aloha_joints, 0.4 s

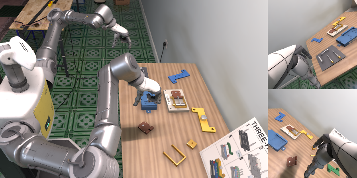R joints 105 58 -62 118 84 -94 80, 589 -84 236, 0 -1 -100, 100 5 0, 60, tips 10 -1 135, 16 102 136, 7 47 80, -11 44 71. L joints 15 106 14 126 94 -75 45, 503 436 180, 0 0 -100, -100 -1 0, 59, tips 10 1 135, 16 -101 136, 7 -47 80, -11 -44 71. Torso joints 467. Base. Camera 432 -668 870, 11 72 -69, 99 -9 7
[0.261, 1.843, 0.236, 2.201, 1.641, -1.317, 0.787, 0.57, 0.010, 0.001, 0.135, 0.016, -0.101, 0.136, 0.007, -0.047, 0.080, -0.011, -0.044, 0.071, 1.828, 1.008, -1.085, 2.060, 1.466, -1.642, 1.405, 0.58, 0.010, -0.001, 0.135, 0.016, 0.102, 0.136, 0.007, 0.047, 0.080, -0.011, 0.044, 0.071, 0.467, 0.000, 0.000, 0.000]

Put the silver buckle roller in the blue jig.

[-0.237, 2.260, 0.274, 2.101, 1.615, -0.752, 0.944, 0.45, 0.012, -0.008, 0.134, 0.016, -0.090, 0.135, 0.007, -0.047, 0.080, -0.011, -0.044, 0.071, 1.638, 1.126, -1.068, 2.050, 1.397, -1.428, 1.074, 0.44, 0.012, 0.007, 0.134, 0.016, 0.087, 0.135, 0.007, 0.047, 0.080, -0.011, 0.044, 0.071, 0.467, 0.000, 0.000, 0.000]
